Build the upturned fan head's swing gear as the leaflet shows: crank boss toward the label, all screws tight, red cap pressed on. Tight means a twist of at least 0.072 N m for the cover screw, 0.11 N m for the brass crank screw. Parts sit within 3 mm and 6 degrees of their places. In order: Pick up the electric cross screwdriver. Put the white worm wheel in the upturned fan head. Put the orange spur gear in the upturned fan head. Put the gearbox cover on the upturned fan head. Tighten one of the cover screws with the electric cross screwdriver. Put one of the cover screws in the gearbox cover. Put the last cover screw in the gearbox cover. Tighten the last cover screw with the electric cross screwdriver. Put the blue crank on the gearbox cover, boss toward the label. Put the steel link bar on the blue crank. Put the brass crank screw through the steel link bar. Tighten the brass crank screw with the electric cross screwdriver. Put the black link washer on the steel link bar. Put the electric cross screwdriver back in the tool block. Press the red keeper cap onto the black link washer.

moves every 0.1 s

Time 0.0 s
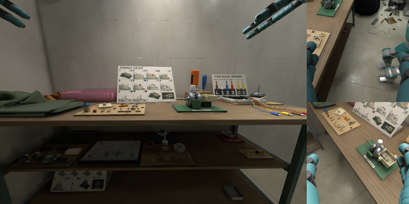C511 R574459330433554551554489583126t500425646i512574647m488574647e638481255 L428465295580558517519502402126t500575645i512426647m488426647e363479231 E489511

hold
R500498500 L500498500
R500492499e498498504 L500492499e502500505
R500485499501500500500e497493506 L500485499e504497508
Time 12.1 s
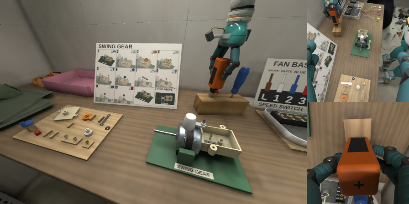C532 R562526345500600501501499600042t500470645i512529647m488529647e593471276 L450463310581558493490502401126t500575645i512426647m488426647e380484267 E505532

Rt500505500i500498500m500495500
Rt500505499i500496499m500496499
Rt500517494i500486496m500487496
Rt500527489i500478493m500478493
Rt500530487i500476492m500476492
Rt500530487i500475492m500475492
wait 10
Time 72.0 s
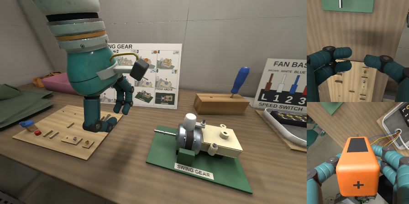C532 R588489275500600500580500560035t500474645i512526646m488526646e633441217 L477539294506599513477514404017t500518630i512483631m488483631e401479285 E505532

L450514508497478500500
L451515508496478501500
L451515508495478501500
L450515508495478501500
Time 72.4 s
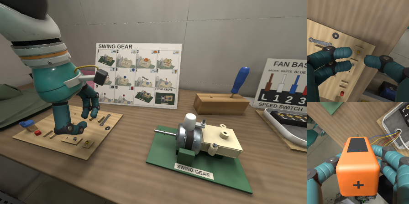C532 R588489275500600500580500560035t500474645i512526646m488526646e633441217 L458545297502600509506509401017t500518630i512483631m488483631e385478274 E505532

L451516508494478501500
L458523507494477500500
L467531505495477500500
L480531503497481500500
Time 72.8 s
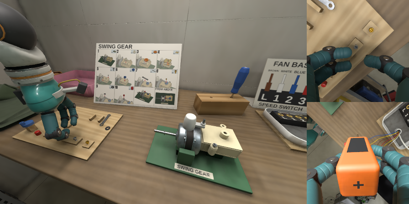C532 R588489275500600500580500560035t500474645i512526646m488526646e633442217 L439557300500600500543500410017t500518630i512483631m488483631e376479265 E505532

L492524501499487501500
L499513500
L501504500501499500500
hold
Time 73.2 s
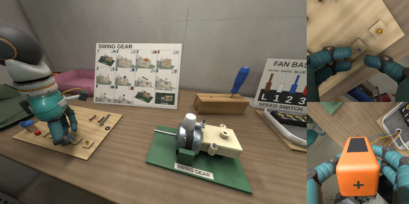C532 R588489275500600500580500560035t500474645i512526646m488526646e633441217 L438562300499600500550500413017t500518630i512483631m488483631e376482264 E505532

L500500500500500500500
hold
L500501500
L500505499
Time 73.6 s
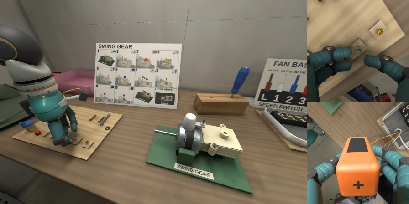C532 R588489275500600500580500560035t500474645i512526646m488526646e633441217 L438562300499600500550500413017t500518630i512483631m488483631e376482264 E505532

L500509499500499500500
L500511499
L500511500
L500507500
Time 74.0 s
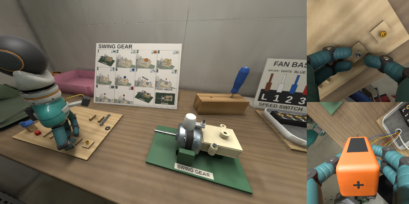C532 R588489275500600499580500560035t500474645i512526646m488526646e633442217 L438567300499600500551500414017t500518630i512483631m488483631e377484264 E505532

hold
hold
Lt500495500i500505500m500504500
Lt500494500i500506500m500505500
Lm500505500
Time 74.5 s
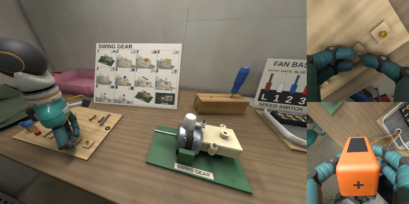C532 R588489275500600500580500560035t500474645i512526646m488526646e633441217 L438567300499600500550500414009t500513630i512488631m488487631e377485264 E505532

Lt500496500i500506500m500505500
Lt500497500i500506500m500505500
Lt500497500i500506500m500505500
Lt500502500i500500499m500505500
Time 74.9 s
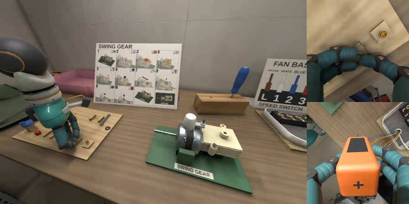C532 R588489275500600500580500560035t500474645i512526646m488526646e633441217 L438567300499600500550500414002t500511630i512492632m488492631e377485264 E505532

Lt500499498i500502498m500501499
hold
Lt500497499i500503499m500500499
hold
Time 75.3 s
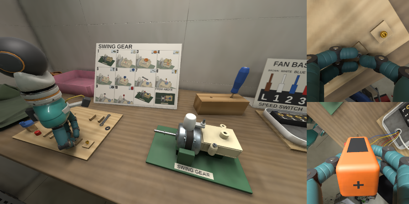C532 R588489275500600499580500560035t500474645i512526646m488526646e633442217 L438567300499600500550500414001t500511629i512492631m488493630e377485264 E505532

hold
L500494500
L500485500
L501470500500501500500i500503499
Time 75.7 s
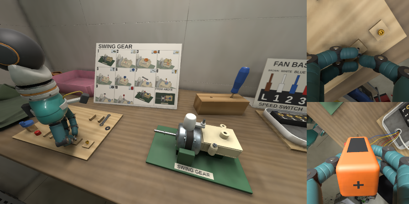C532 R588489275500600499580500560035t500474645i512526646m488526646e633441217 L438562300499600500550500414000t500510630i512492631m488494630e377483264 E505532

L504459500500502500500
L518459500500502500500
L533466500499503500500
L545475500499503500500
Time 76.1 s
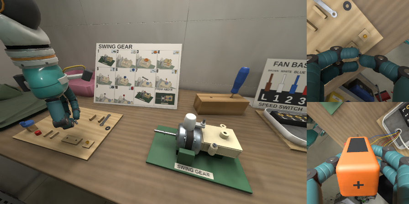C532 R588489275500600500580500560035t500474645i512526646m488526646e633442217 L445547300499600500547500412000t500510630i512493631m488494630e379477268 E505532

L551481500500503500500
L553484499500503500500
L553485499500502500500
L553486499500502500500
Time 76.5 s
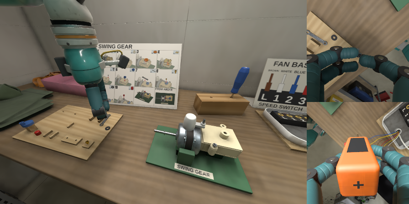C532 R588489275500600499580500560035t500474645i512526646m488526646e633442217 L468540300499600500544500410000t500510630i512493631m488494630e396480282 E505532

L553486499500503500500
L553486500500503500500
L553487500500502500500
L553490499500502499500
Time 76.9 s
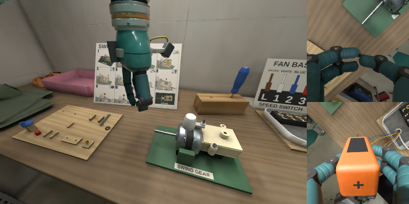C532 R588489275500600499580500560035t500474645i512526646m488526646e633442217 L494533300499600500540500408000t500510630i512493631m488494630e417480291 E505532

L554492499500503499500
L554494500500503500500
L554496500501503500500
L554498499501503499500
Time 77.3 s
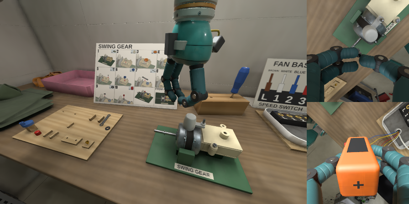C532 R588489275500600499580500560035t500474645i512526646m488526646e633442217 L517531299499600500536500407000t500510630i512493631m488494630e441479295 E505532

L555499499500502499500
L554500499500502500500
L552504499501503500500
L541519500
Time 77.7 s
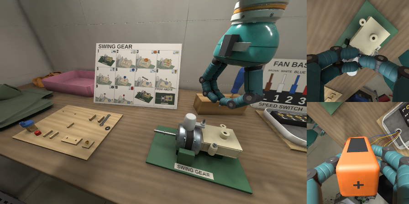C532 R588489275500600499580500560035t500474645i512526646m488526646e633441217 L540533299498600500533500405000t500510630i512493631m488494630e465476291 E505532

L527534500501501499500
L512537500
L503528501
L500514501
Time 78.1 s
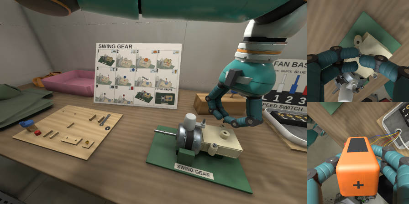C532 R588489275500600499580500560035t500474645i512526646m488526646e633441217 L545546299499600500532500405000t500510630i512493631m488494630e472482287 E505532

L499505499
hold
hold
L500500501
